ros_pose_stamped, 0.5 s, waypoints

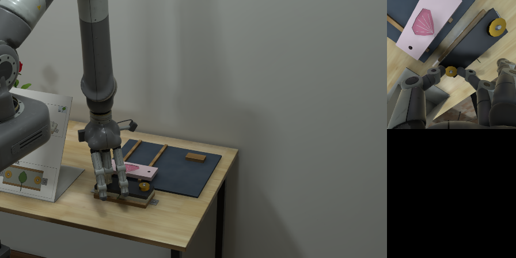R 430 -15 823, 0 0 -100, -64 -77 0, 24, tips 0 -26 176, 30 108 170, 0 22 178, -30 109 169. Camera -827 -979 1801, 78 42 -47, 48 -88 2
pose: {position: {x: 0.4296, y: -0.0149, z: 0.8229}, orientation: {x: -0.941, y: 0.339, z: 0.002, w: 0.000}}
gripper: {position: 0.0241}
thumb: {thumb_x: 0.0000, thumb_y: -0.0258, thumb_z: 0.1760}
index: {index_x: 0.0303, index_y: 0.1081, index_z: 0.1697}
middle: {middle_x: 0.0000, middle_y: 0.0216, middle_z: 0.1782}
ring: {ring_x: -0.0303, ring_y: 0.1089, ring_z: 0.1685}

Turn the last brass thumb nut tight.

pose: {position: {x: 0.4292, y: -0.0132, z: 0.8226}, orientation: {x: -0.680, y: 0.733, z: 0.002, w: 0.002}}
gripper: {position: 0.0083}
thumb: {thumb_x: 0.0000, thumb_y: -0.0178, thumb_z: 0.1737}
index: {index_x: 0.0303, index_y: 0.1009, index_z: 0.1743}
middle: {middle_x: 0.0000, middle_y: 0.0098, middle_z: 0.1746}
ring: {ring_x: -0.0303, ring_y: 0.0979, ring_z: 0.1753}
